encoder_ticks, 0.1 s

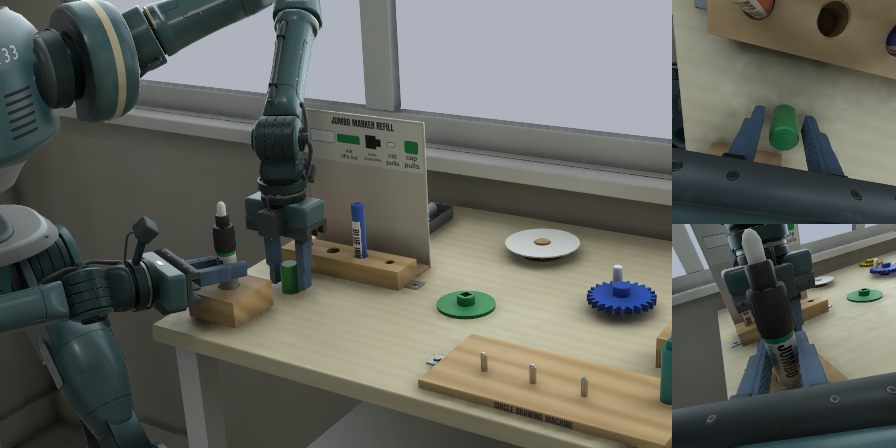R joints 45 7 -83 90 -80 9 -56, 346 252 828, 5 99 -9, 100 -5 1, 25. L joints -42 119 12 122 92 -50 156, 343 344 781, 0 -1 -100, 94 35 0, 40. Torso joints 304. Base. Camera 1626 -399 1433, -78 51 -36, 56 82 -7
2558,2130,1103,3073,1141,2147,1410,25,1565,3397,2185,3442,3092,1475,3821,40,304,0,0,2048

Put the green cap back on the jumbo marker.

2558,2130,1103,3073,1141,2147,1410,0,1565,3397,2185,3442,3092,1475,3821,0,304,0,0,2048
